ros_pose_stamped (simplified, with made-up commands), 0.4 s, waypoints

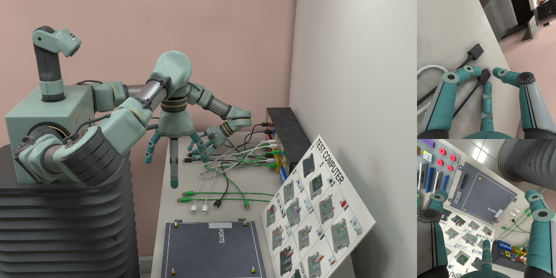R 389 -271 304, 0 0 -100, 0 100 0, 142, tips 0 -82 147, 71 41 147, -71 41 147. L 424 391 18, -81 -3 -59, -59 -2 81, 25, tips 0 21 146, 18 -8 146, -19 -8 146. Base. Camera 446 -1233 805, 2 91 -41, 100 -2 0
right_pose: {position: {x: 0.3886, y: -0.2712, z: 0.3036}, orientation: {x: 0.000, y: -1.000, z: 0.000, w: 0.001}}
right_gripper: {position: 0.1421}
right_thumb: {thumb_x: 0.0000, thumb_y: -0.0818, thumb_z: 0.1467}
right_index: {index_x: 0.0707, index_y: 0.0408, index_z: 0.1467}
right_middle: {middle_x: -0.0707, middle_y: 0.0408, middle_z: 0.1467}
left_pose: {position: {x: 0.4240, y: 0.3909, z: 0.0184}, orientation: {x: 0.641, y: -0.619, z: -0.315, w: 0.326}}
left_gripper: {position: 0.0253}
left_thumb: {thumb_x: 0.0000, thumb_y: 0.0214, thumb_z: 0.1462}
left_index: {index_x: 0.0183, index_y: -0.0083, index_z: 0.1461}
left_middle: {middle_x: -0.0187, middle_y: -0.0084, middle_z: 0.1460}
base: {forward: 0.0000, left: 0.0000, turn_left: 0.000}

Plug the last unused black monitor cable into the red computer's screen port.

right_pose: {position: {x: 0.3890, y: -0.2709, z: 0.3036}, orientation: {x: 0.000, y: -1.000, z: 0.000, w: 0.001}}
left_pose: {position: {x: 0.4233, y: 0.3913, z: 0.0154}, orientation: {x: 0.641, y: -0.620, z: -0.315, w: 0.326}}
left_gripper: {position: 0.0000}
left_thumb: {thumb_x: 0.0000, thumb_y: 0.0021, thumb_z: 0.1374}
left_index: {index_x: -0.0065, index_y: 0.0036, index_z: 0.1319}
left_middle: {middle_x: 0.0049, middle_y: 0.0029, middle_z: 0.1327}
base: {forward: -0.0001, left: 0.0000, turn_left: 0.000}
